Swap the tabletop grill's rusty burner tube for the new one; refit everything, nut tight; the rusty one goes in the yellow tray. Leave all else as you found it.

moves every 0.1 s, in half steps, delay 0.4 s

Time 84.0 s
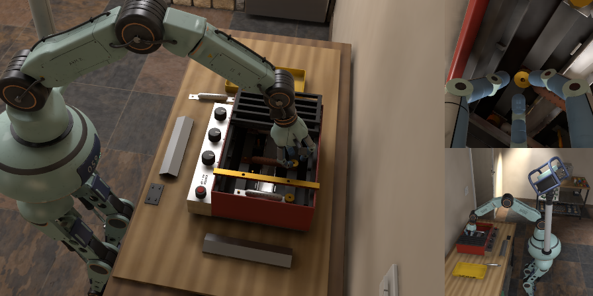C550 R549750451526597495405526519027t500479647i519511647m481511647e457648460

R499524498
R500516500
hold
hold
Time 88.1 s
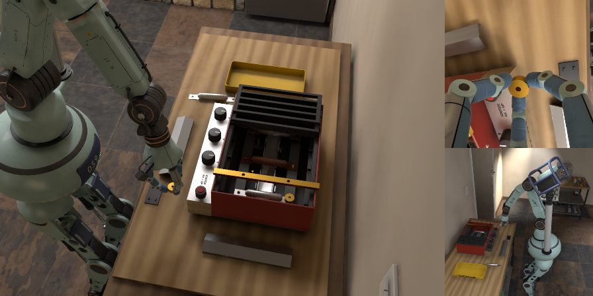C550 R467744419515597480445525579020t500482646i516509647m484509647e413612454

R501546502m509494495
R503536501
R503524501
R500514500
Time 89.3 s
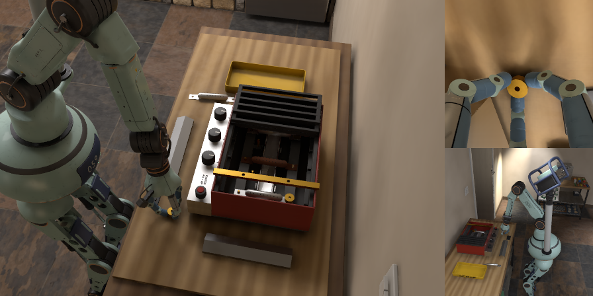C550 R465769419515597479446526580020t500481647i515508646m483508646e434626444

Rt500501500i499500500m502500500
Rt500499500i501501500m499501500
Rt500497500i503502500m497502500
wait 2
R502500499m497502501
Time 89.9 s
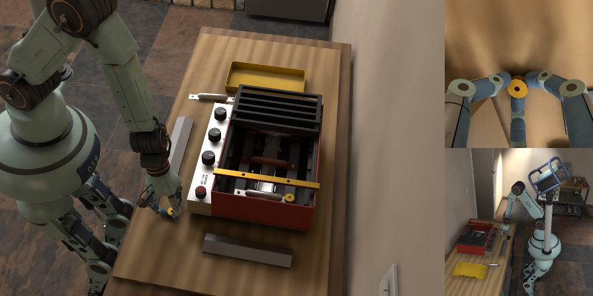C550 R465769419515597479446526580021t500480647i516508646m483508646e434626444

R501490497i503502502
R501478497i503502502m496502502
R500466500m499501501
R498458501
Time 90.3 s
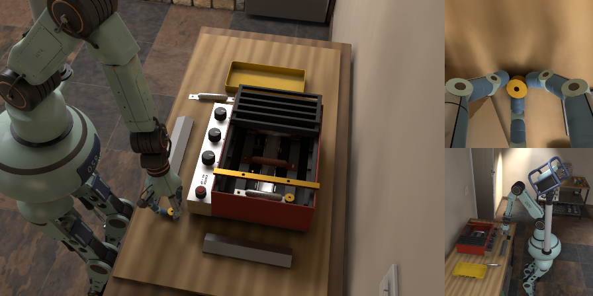C550 R465770419515597479446526580024t500478647i516509645m483508645e434626444

R500452500m501501500
R500444500
R501432502501500502500i500501500m500501500
R513426508503504501500t500496500i503503500m497502500
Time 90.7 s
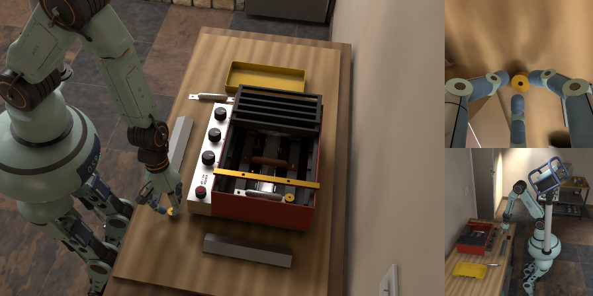C550 R465764419515596478446526580028t500478647i519510647m480510647e430623446

R531418518506510501500m497502500
R556420530508518502500
R581430543512524500500
R598450551514530500500
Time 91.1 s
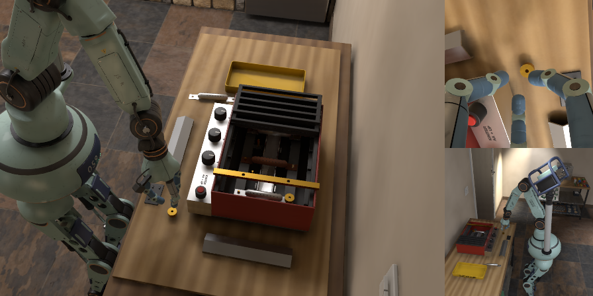C550 R466749419515597479448526581030t500477647i520511647m480511647e417614453

R606470555514534500500
R612488558513536501500
R612502558514536503500
R610514559514536503500
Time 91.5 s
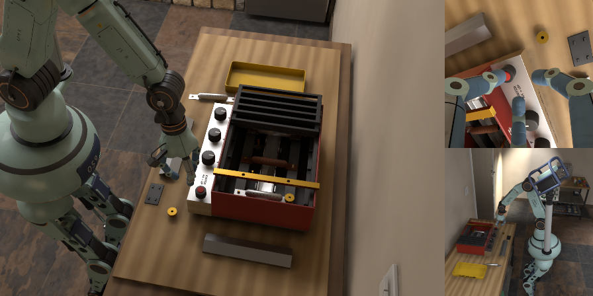C550 R479734426512598483459520589036t500474647i522513647m477513647e414611457

R609526557513536501500
R608538556511536502500
R603548552511534502500
R586554544509528503500
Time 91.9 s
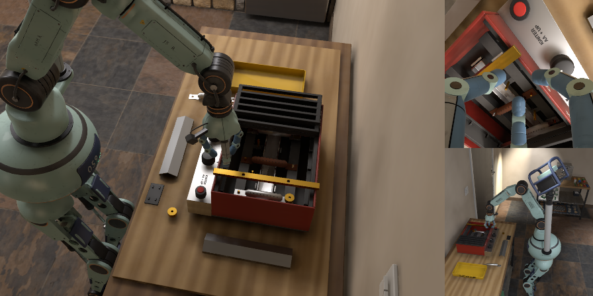C550 R506733441505600492488509599036t500474647i522513647m477513647e432622459

R564550532507520503500
R538538518504512499500
R517524508
R503512501501502497500
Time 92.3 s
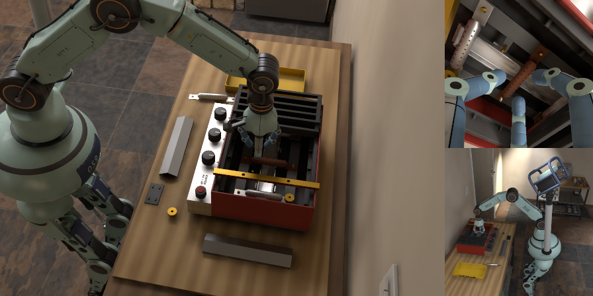C550 R526741452501600498511502599036t500474647i522513647m477513647e447634460

hold
hold
R502500499
hold
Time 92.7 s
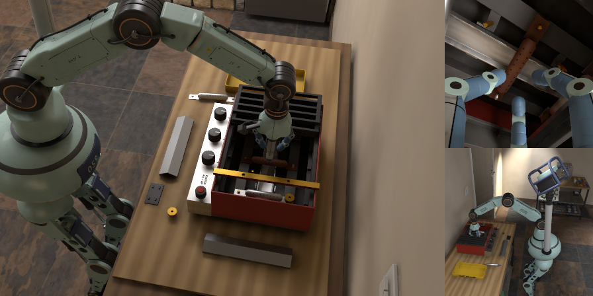C550 R533748456500600501519500598036t500474647i522513647m477513647e456646461

R500504500
R500508500
R500516500
R501526497
R501534497
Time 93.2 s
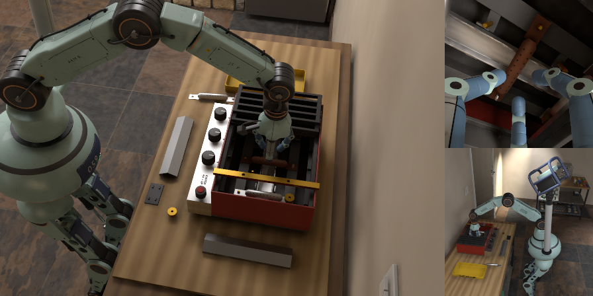C550 R533749456500600501519499598036t500474647i522513647m477513647e456646461

R500534500
R500528500
R500518500
R500508500
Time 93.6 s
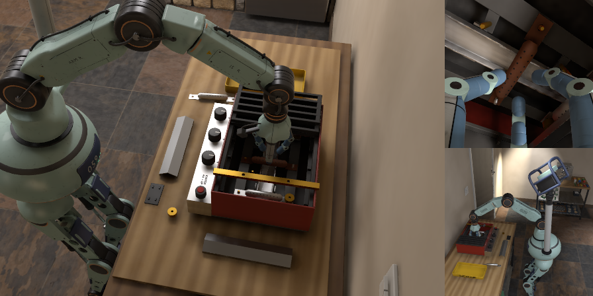C550 R533752456500600501519499598036t500474647i522513647m477513647e457647461

hold
hold
R500500500t500506500i496497500m505498500
hold
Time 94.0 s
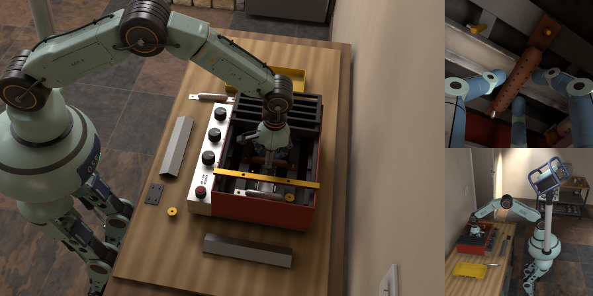C550 R533758456500600501519499598036t500474647i522513647m477513647e459650461

Rt500506500i495497500m505498500
Rt500500499i495497500m500499500
Rt500500499i495496500
Ri494496499
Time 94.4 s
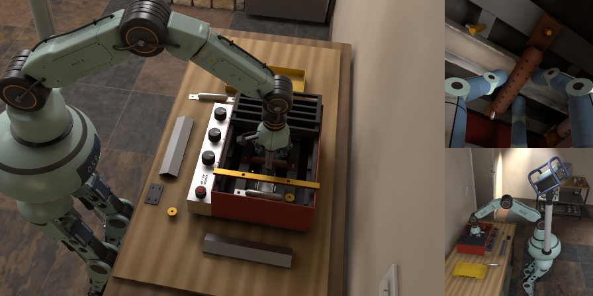C550 R533758456500600501519499598032t500476647i521512647m479512647e459650461

Rt500506498i497497498m504497498
Rt500510497i494496496m508495497
hold
Rt500508497i495495497
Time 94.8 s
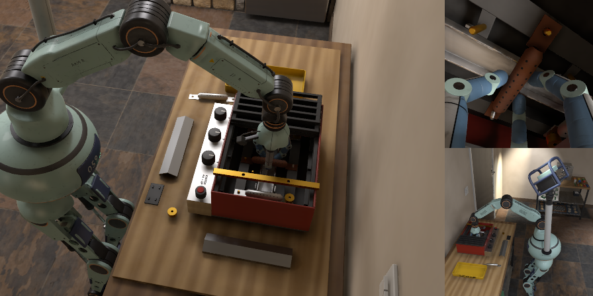C550 R533758456500600501519499598028t500476647i517511648m481511647e459650461

hold
hold
R500490500
R500476500
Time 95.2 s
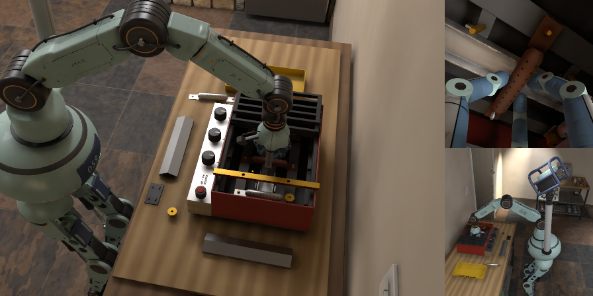C550 R533758456500600501519499598023t500478647i514511646m484511646e459650461

R500452500
R501434502
R500420507
R499414517
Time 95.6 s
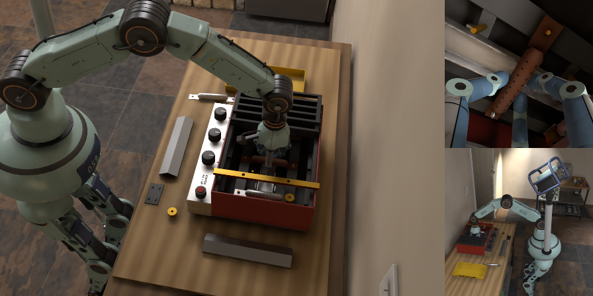C550 R533756456500600501519499598023t500478647i514511646m485511646e458649461

R499418539498498501500
R501428564
R502444594498498501500i496494497m503494498
R501466614
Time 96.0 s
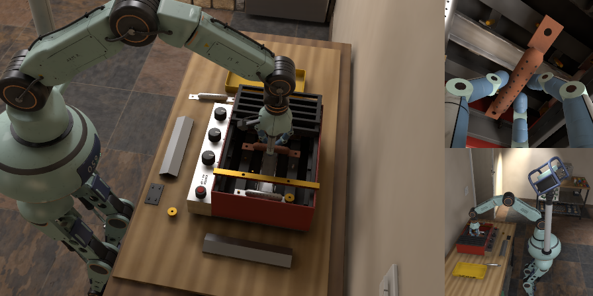C550 R533742457501600501519499598023t500478647i514511646m485511646e455644462

R502484623498498501500i496495497m504496497
R502496623498498501500
R501500626
R501502626500498500500
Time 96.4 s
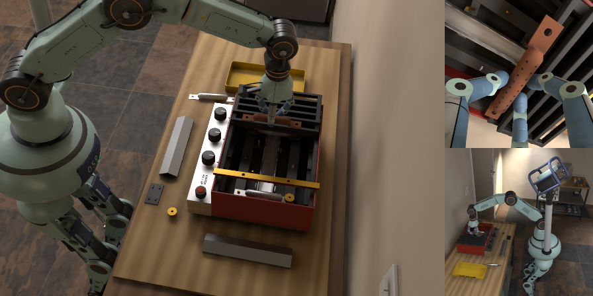C550 R533728473500600499518501598022t500478647i514511646m485510646e451638468

R501508626500496500500
R501522626498496501500
R501544626
R501562621500498500500
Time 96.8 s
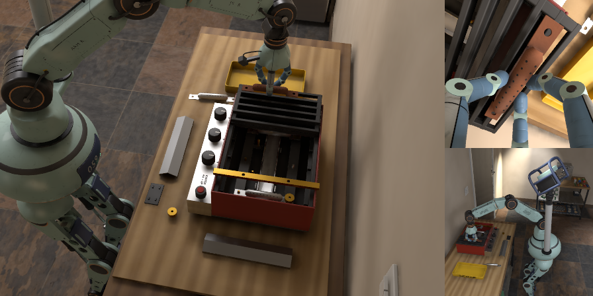C550 R533727503500600498516502599021t500478647i513510645m486510645e452642484

R502576613499498498500
R502584602
R501582578500498500500
R501574552
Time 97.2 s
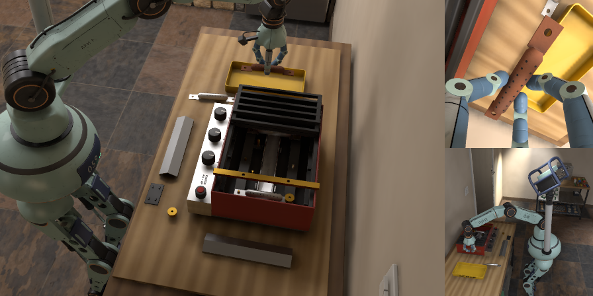C550 R533736531499600496514504599021t500478647i513510645m486511645e456655499

R500554526
R501532509
R501514502
R502504499
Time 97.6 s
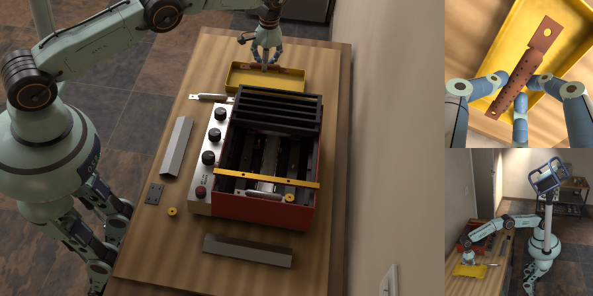C550 R533753548499600495513505599021t500478647i513510645m486511645e459675510

hold
hold
R493502500499506498500
R486506500497512499500
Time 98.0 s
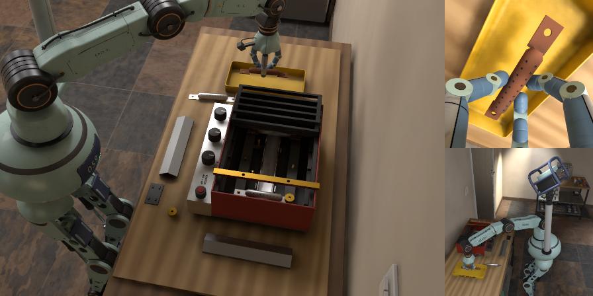C550 R533758550499600495513505599021t500478647i513510645m486511645e460678511

R487518502498510501500
R494528502
R497536499
R500536500
R500532500
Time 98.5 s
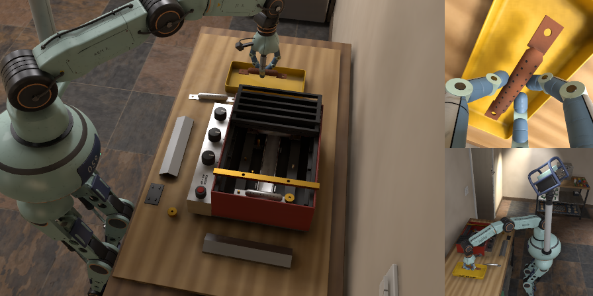C550 R532758549499600494517506598021t500478647i513510645m486511645e459675511

R500524500
R500516500
R500510500
hold
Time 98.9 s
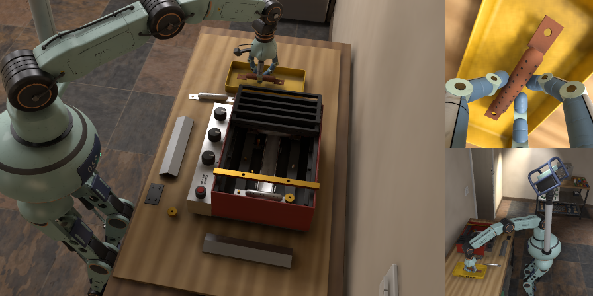C550 R531766550499600494519506598021t500478647i513510645m486511645e460680512

hold
Rt500506498i498496499m501497500
R500504500t500504499i499497500m500498500
Rt500501500i500499500m500499500
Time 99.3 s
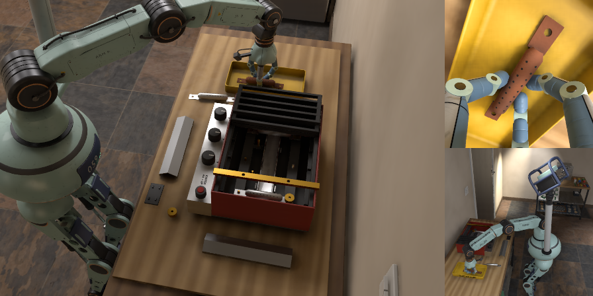C550 R531769550499600494519506598021t500478647i513511645m486511645e460681512

Rt500499500i501500500m499500500
Rt500497500i503501500m497502500
Rt500496499i504502500m496502500
hold
Rt500498500i504502501
Ri504502501
R500500500m498501500
R500492500t500501500i504502501m498501500
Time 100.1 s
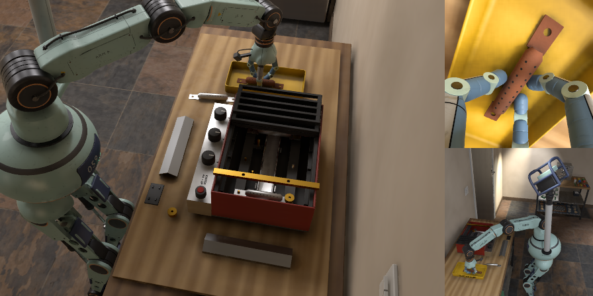C550 R531769550499600495519506598027t500474647i514512644m484512644e460681512

R500478500
R500458500i504501501m498500501
R498448501498502501500i503500501m497500502
R497456499498504501500i503499501m497500502
R496472498499510498500i502499501m497500501
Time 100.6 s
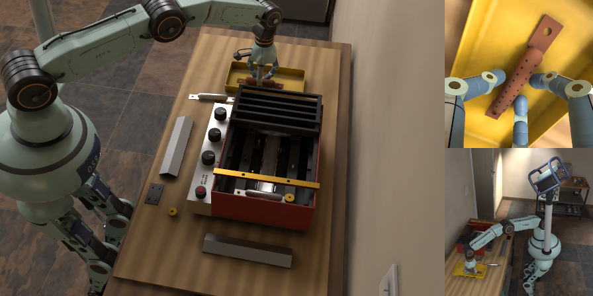C550 R531768550499600495519506598031t500473647i518513645m482513644e460681512

R488486493501526497500
R479494490501544497500i501500500
R472498483501564497500
R465500480501580494500
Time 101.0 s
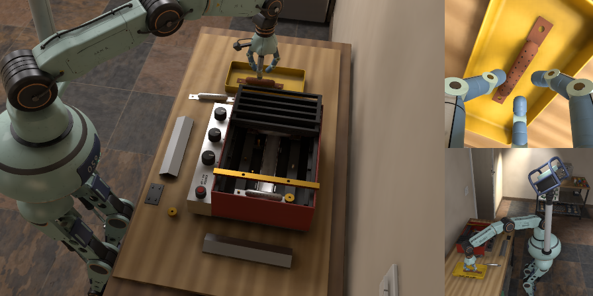C550 R531758549499600494523506597035t500474647i521513646m479513646e459674511

R461500478501590494500
R460498479502592496500
R460500479502594496500
R459500477502594496500
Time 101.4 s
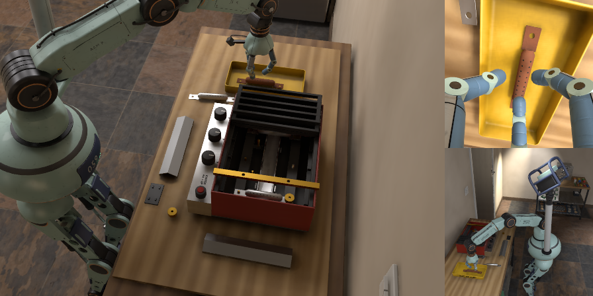C550 R525758546499600495564504577036t500474647i522513646m478513646e456662508

R459500477501594497500
R459500477501596497500
R459500477502594499500
R459498477502592499500
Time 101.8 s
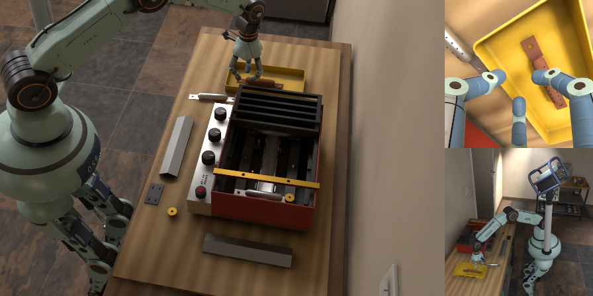C550 R517758542500600497597501526036t500474647i522513646m478513646e453654506

R459500477502592499500
R459500477502594499500
R461500478502594499500
R461502478502592499500
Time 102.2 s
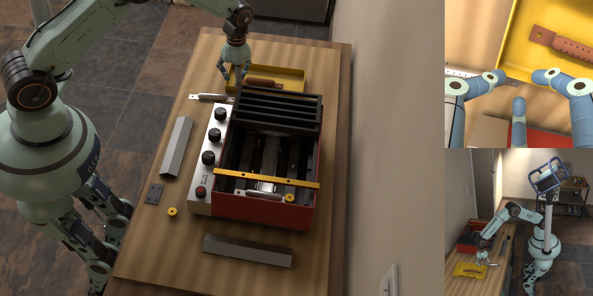C550 R507757536500600498586499449036t500474647i522513646m478513646e447643502

R462508479502584499500
R467510483502572499500
R478510488500552500500
R488508493500530500500
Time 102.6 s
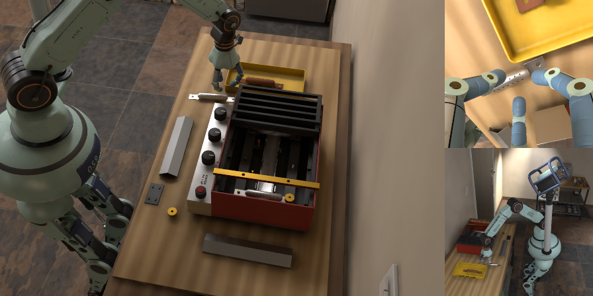C550 R498758531500600500532500405036t500474647i522513646m478513646e443636498

R495504496500514500500
hold
hold
hold
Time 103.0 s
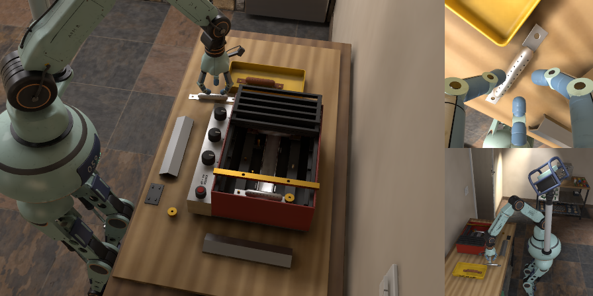C550 R493759528500600500494500400036t500474647i522513646m478513646e441634497

R497506502
R492512503
R491520504
R491528504
R494532502
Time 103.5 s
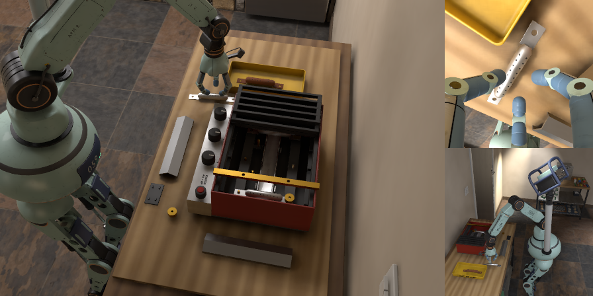C550 R493760528501600500490500400036t500474647i522513646m478513646e441634497

R498530501
R500524500
R500514500
R500506500
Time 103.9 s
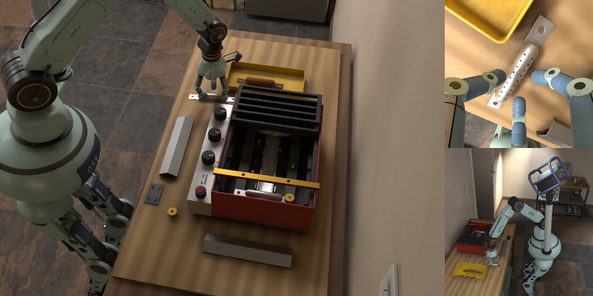C550 R491765529500600500490500400036t500474647i522513646m478513646e442636498

hold
hold
Rt500505500i496498500m503498500
hold
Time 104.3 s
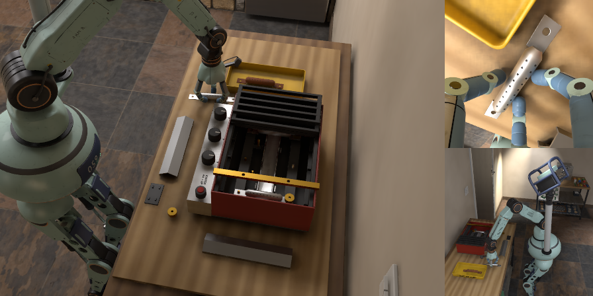C550 R491769529500600500490500400036t500474647i522513646m478513646e445639500

Rt500505500i496498500m503498500
Rt500500499i496497500m504497500
Ri501500500
Rm504497500
Ri502500500m504497500
